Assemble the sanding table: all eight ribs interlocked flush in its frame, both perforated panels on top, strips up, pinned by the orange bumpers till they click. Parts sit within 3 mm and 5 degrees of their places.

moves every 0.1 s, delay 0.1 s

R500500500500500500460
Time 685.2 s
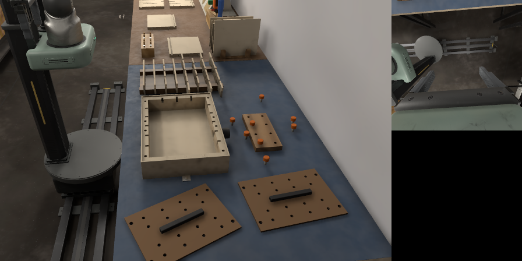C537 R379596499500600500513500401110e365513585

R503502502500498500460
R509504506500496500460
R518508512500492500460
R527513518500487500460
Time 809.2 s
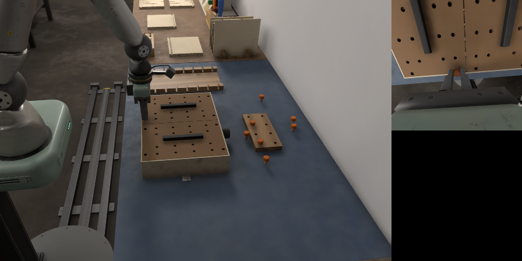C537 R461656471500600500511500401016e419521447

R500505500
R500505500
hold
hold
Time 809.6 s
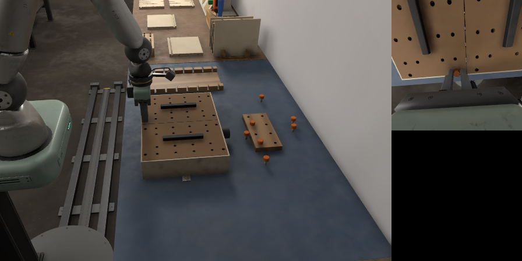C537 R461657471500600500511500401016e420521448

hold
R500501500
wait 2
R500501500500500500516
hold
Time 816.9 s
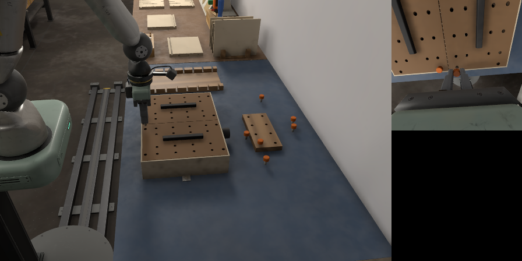C537 R462650459500600500511500401016e414517440

hold
hold
hold
R501501500
R501503500
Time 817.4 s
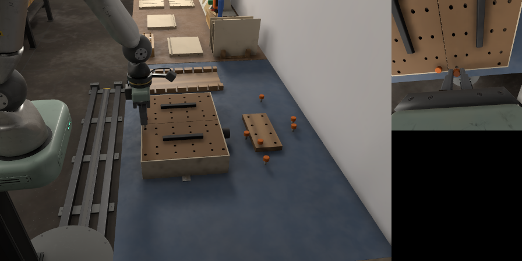C537 R462651459500600500511500401016e415518440

R501505500
R500506500
R500506500
R500505500
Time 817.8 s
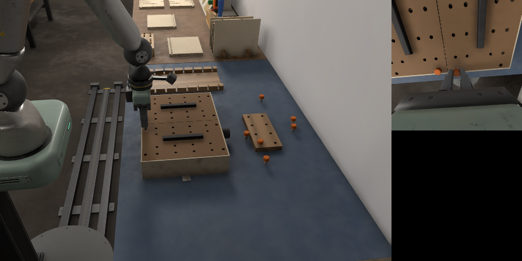C537 R462654459500600500511500401016e417519440

R500505500
R500506500
R500506500
R500505500
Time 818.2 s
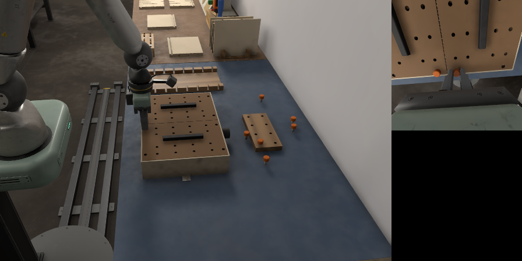C537 R462656459500600500511500401016e419520441

R500505500
R500505500
R500504500
hold
hold
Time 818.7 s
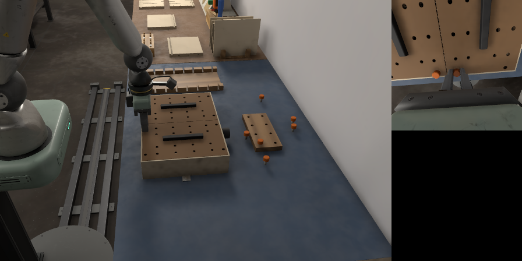C537 R462657459500600500511500401016e421520442

R500501500
hold
hold
R500501500500500500515
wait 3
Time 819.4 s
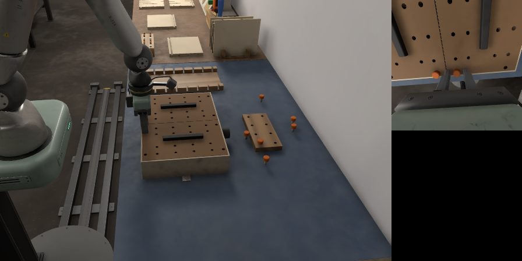C537 R462658459500600500511500401031e421521442

R501496500
R503490500
R511486499
R523485499
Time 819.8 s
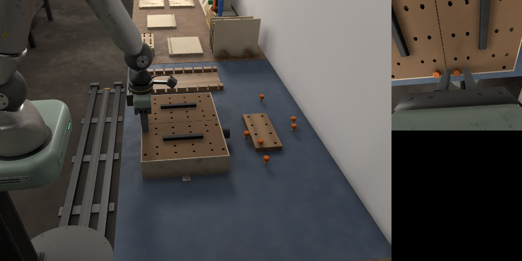C537 R463656459500600500511500401031e419520441

R536488499500500500505
R545494499
R551499498500500500497
R552501498
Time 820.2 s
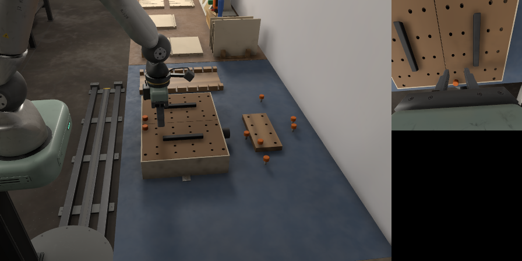C537 R478651458500600500511500401036e423522440

R552501499
R552501499
R553501498
R553501498
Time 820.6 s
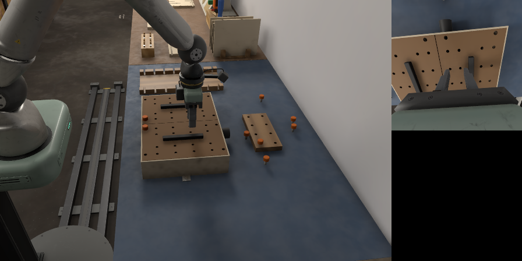C537 R501651458500600500511500401033e437530440

R552501498
R552502499
R552502499
R552501499
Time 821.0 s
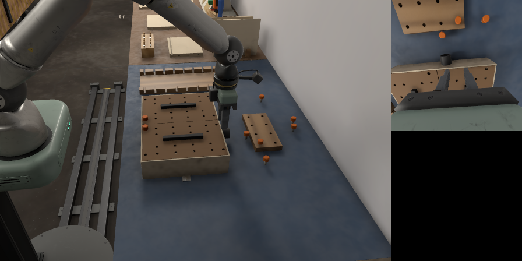C537 R524651457500600500511500401033e451542440

R549504498
R544509498
R534516499
R521522500
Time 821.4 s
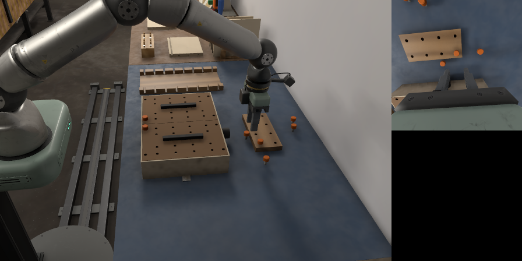C537 R546653456500600500511500401033e464560441

R510522500
R504517500
R501510500
hold
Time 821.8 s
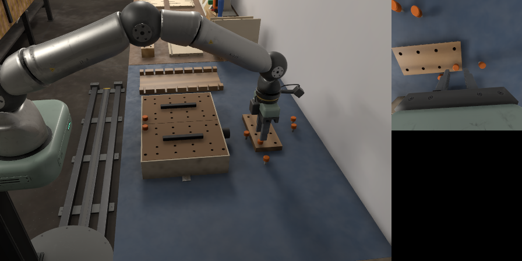C537 R552662456500600500511500401033e469570441

hold
hold
R500507501
R501513502
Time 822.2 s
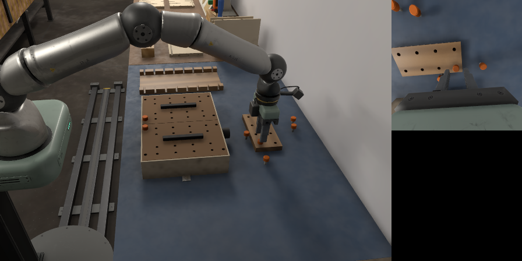C537 R552663456500600500511500401033e469570441

R501514502
R500510501
R500506500
hold
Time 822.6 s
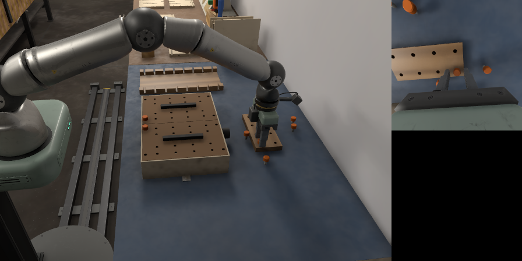C537 R552669456500600500511500401033e470574442

hold
R500499500500500500466
hold
hold
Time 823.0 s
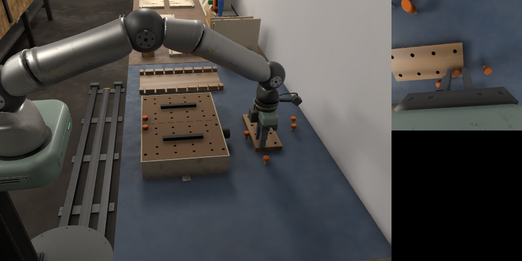C537 R552669456500600500511500401017e470574442

hold
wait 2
R500493500
R500484500
R499471500
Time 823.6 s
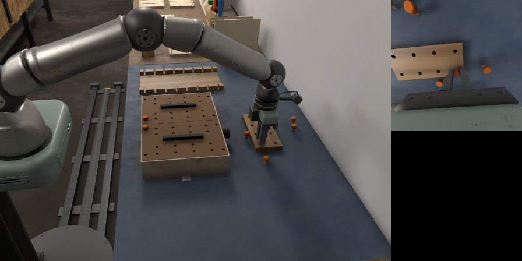C537 R552667456500600500511500401016e470573442

R498462498
R490460493
R481466487
R470478480
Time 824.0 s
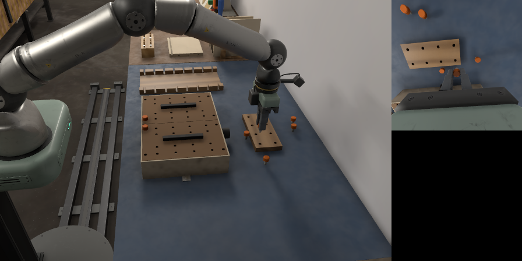C537 R549651454501600500511500401016e466563441

R462490474
R457497471
R457501471
R463505475
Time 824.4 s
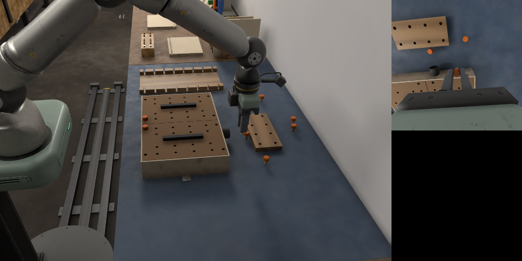C537 R532647443501600500511500401016e454546435

R471509481
R483509489
R493507495e499499493
R497505498e501501495
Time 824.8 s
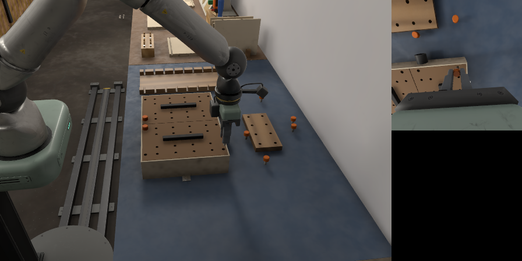C537 R521650436501600500511500401016e448538430

hold
hold
hold
hold
R501501500
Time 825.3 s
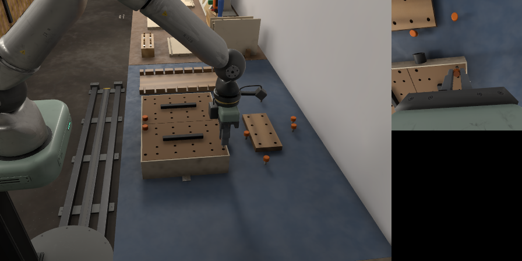C537 R520651435500600500511500401016e448538429

R501504499
R501506499
R500506500
R500505500
